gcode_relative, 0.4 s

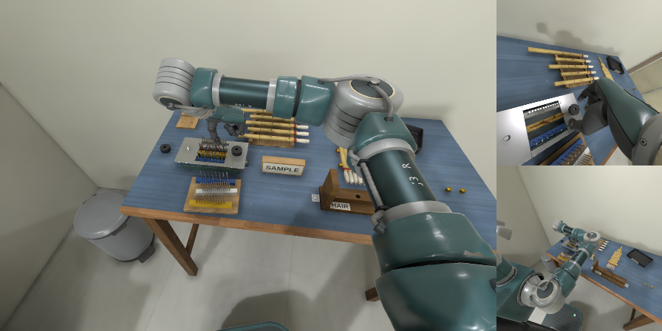R 575 -18 106, 1 1 -100, 47 -88 0, 26, tips 15 18 124, 15 76 125, 6 43 74, -10 40 66, -21 39 60. Base. Head -8 50. Camera 130 -13 514, 63 -9 -77, -14 -99 0

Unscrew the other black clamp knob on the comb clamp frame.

G91 G1 X-4.1 Y-13.2 Z-44.1 A0.4 B-0.4 C-4.6 S27.6
